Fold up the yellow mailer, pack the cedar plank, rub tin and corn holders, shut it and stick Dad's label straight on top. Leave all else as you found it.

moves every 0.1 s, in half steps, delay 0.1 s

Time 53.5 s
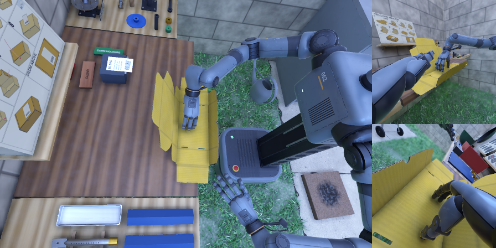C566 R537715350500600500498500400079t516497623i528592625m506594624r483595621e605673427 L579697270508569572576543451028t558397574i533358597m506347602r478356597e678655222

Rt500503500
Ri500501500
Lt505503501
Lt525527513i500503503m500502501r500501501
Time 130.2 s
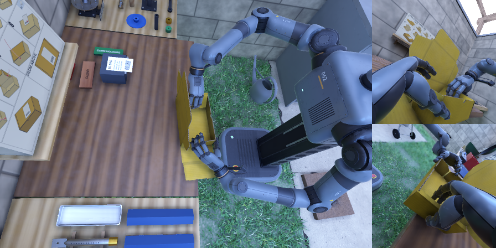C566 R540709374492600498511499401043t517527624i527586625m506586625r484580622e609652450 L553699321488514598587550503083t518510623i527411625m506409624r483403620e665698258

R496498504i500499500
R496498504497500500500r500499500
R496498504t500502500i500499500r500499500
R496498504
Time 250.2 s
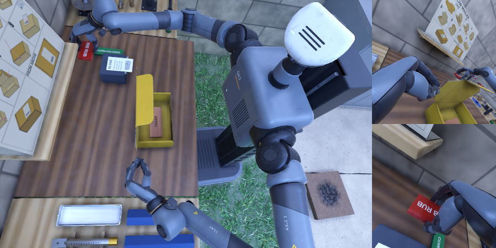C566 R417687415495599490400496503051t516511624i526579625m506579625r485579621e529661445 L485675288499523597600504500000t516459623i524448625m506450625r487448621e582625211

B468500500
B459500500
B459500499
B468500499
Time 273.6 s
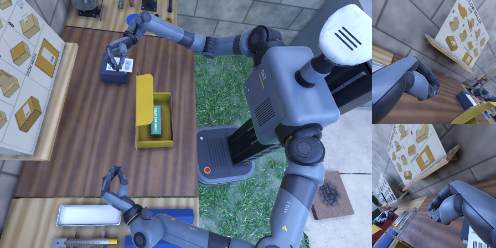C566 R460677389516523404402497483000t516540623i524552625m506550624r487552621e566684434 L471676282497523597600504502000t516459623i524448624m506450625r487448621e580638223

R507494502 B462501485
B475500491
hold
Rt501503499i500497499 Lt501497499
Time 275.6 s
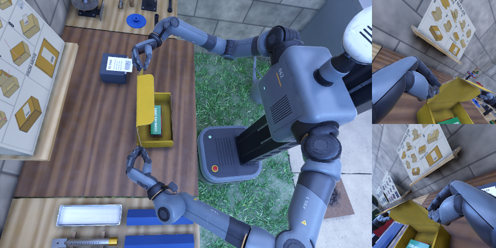C566 R481677386511524404401494487000t516539623i524549624m506549624r487550621e586689437 L487675298499524597600506500000t516459623i524449625m506450624r487450621e590639225

R542500466 L538500541
R534496460499500499500t500503499 L530496543500500497500
R525492454499500496500t501506498i500496499m500498499 L521490549m500502499
R518488450t501507498i500497499m500500499r500504500 L513488551501502499500t501497499i500500499m500500499r500496500
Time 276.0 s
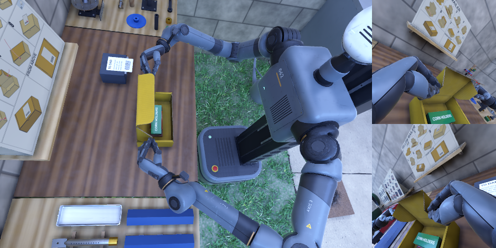C566 R490676377511524403401495487000t516539623i524550625m506549624r487548621e595692436 L495674309499524597600505500000t516459624i524450625m506450624r487452621e595642223

R509492448t501508497i500497498m500499499 L503494552501502499500t501496499i500501499
R500498453t502510497i500496498 L496498548501500499500i500501499
R501500483t502510497i500495498r500501500 L499498520t502494498i500501499m500501500r500499500
R504500516t502511497m500498499 L506500489t502493498i500501499
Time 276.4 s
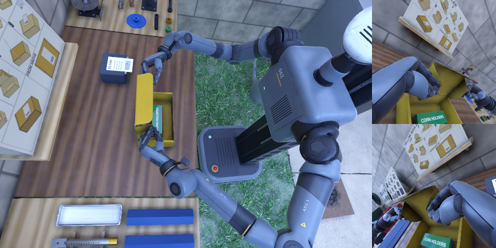C566 R491675369512523404401495487000t516541623i524550624m506550624r487552621e594693435 L495673317500523597600505499000t515460624i524451624m506449624r487448621e593646225

R500502538t502511496i499493497 L505502465t502492498
R494506547t502512496 L501506455i500502499
R487508548500500503500t501504499i500497499m500499500 L492508450499500501500t502495498i500500499
R482510548501500504500t501500500i500499500m500501500 L489510450497500503500t501499499i500498500m500499500
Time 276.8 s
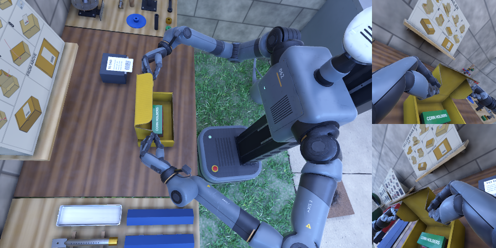C566 R490676378511524403401494487000t516542623i524551625m506550624r487552621e595692437 L495674308499523597600505500000t515460624i524451624m506450624r487449621e595642223

R486506549i500499500m500500499 L494506450i500498500
R494500547i500499499m500500499 L501500452500500503500t501497499i500498500m500500499
R499498528t500502499m500499500 L504500469t501495499i500499500m500501500
R501500510 L502502490
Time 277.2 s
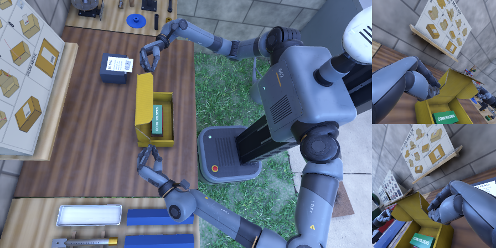C566 R488677387511524404401493487000t516540623i524552625m506551624r487552621e594691438 L494675299499524597600507500000t515461623i524451624m506449624r487449621e597638222

Lm500501500
Lt501497499i500498500
Li500498500
Ri500498500 Li500498500
Li500498500
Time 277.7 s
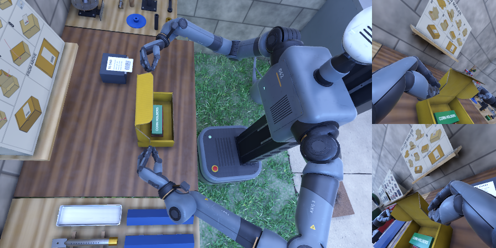C566 R488677388511524404401494487000t516540623i524552624m506550624r487552621e594691438 L494675298499524597600507500000t515461624i524451624m506449624r487449621e597639222

R501498499t501502499 Li500498500
Li500498500
R500500500t501503500i500497499 Li500498500
hold
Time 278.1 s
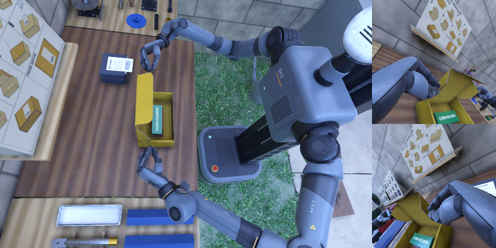C566 R489677387511524404401494487000t516540623i524551625m506550624r487552621e594691438 L494675298499524597600507500000t515461624i524451624m506449624r487449621e597639222

hold
Rt501503499
hold
Li500497500
Li500497500
Li500497500
Li500498500
Li500498500
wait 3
Ri500498499 Li500497500
Li500497500
Li500497500
Li500498500
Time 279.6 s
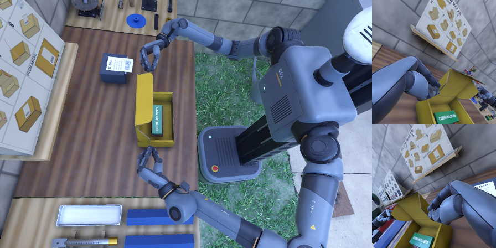C566 R488677387511524404401494487000t516540623i524551625m506550624r487552621e594691438 L494675298499524597600507500000t515461623i524451624m506449624r487449621e597639222

Li500498500
hold
Li500497500
Li500497500
Li500497500
Lt501497499i500497500
Li500498500
Li500498500
Li500498500
Li500498500
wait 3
Li500497500
Li500497500
Li500497500
Li500497500
Li500497500
Li500497500
Li500497500
Li500497500
Li500498500
hold
Li500497500
Li500497500
Li500497500
Li500497500
Li500497500
R499498499500498500500t501502499i500499499 L499498501t501498499i500497500r500499500
R492496497499496501500t500495500i500505500m500507500r499507501 L489496502503504500500t500505500i501490502m500493501r499493501
R485494492494494503500t500485501i502517501m500518502r499514501 L480494505506508503500t500516500i502480502m500481502r499486501
R480494491493492504500t500479501i502518501m500520500r498519500 L477492508507510504500t500522500i502475501m500479500r498482500
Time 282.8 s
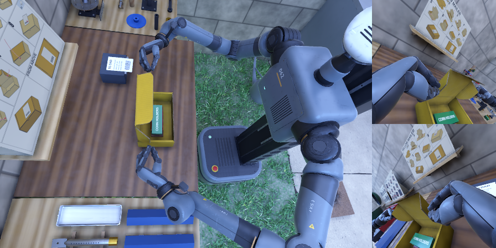C566 R487676387514522404402492484004t516536623i524556625m506557625r487557622e591690437 L492674299502522598600508497005t515465623i524444626m506443625r487442622e594639223

R480494491494492503500i502519500r499513499 L479494506507510504500i502479499m500486499
R482494492494492503500m500511499r499509499 L479492504507510504500t501510500i501488498m500490499r499491499
R482492492493492504500m500506500r499507500 L480492505506510503500m500495500r499493499
R482492492493492504500i500502500 L479494506506510503500
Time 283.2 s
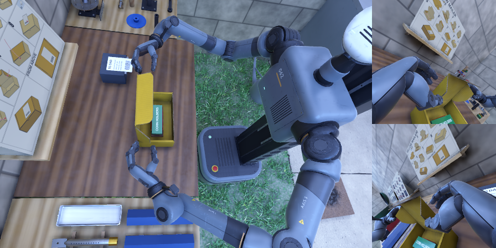C566 R483675385519519404403489479037t516520624i526574625m506573625r485571621e586690435 L488673300508518598599511490040t515483623i526424625m506427625r485429621e589640226

R482494492494492503500r500503500 L477494505507510504500t501500500r500497500
R480494491494492503500 L479494506505510506500t501499500i500501500
R482492490494492503500 L479494506506510503500
R483492491494492503500 L479492506506510503500t500499500
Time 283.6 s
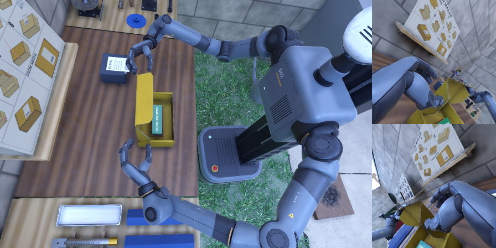C566 R479673383525514404405485473040t516519624i526575625m506575625r485575621e577687431 L483671302516513598597514482041t517483623i526424625m506425625r485425621e580643232

R485494492494492503500 L480494505506508503500t500499500
R490496495 L489494502503504503500
L499498501
hold
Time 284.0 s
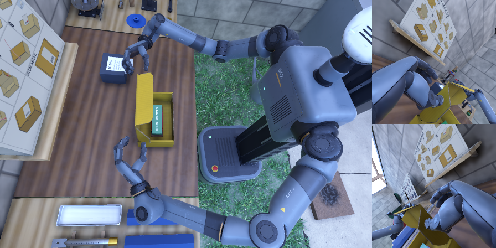C566 R477672382529512405406484470040t516519624i526575625m506575625r485575621e574685430 L480670302520511597596516478040t517482623i526425625m506425625r485425621e576644235

hold
hold
hold
R499500501
